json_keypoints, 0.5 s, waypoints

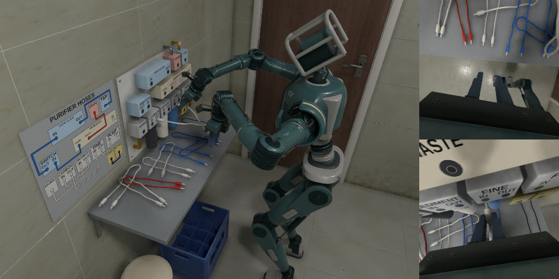R 629 63 1042, 57 -2 -82, -1 -100 2, 13. L 367 317 1047, 20 -2 -98, -14 -99 0, 28. Base. Camera -12 1299 1763, 31 -77 -56, -93 -38 1
{"right": {"points": [560.1, 65.3, 1140.4, 629.0, 79.3, 1041.8, 628.7, 46.4, 1042.4]}, "left": {"points": [343.0, 320.0, 1164.9, 363.3, 293.5, 1047.2, 369.8, 340.6, 1047.3]}, "base": [0.0, 0.0, 0.000]}

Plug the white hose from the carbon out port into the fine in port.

{"right": {"points": [572.2, 66.2, 1140.5, 641.0, 73.6, 1042.0, 640.8, 53.3, 1042.4]}, "base": [0.1, 0.0, 0.000]}
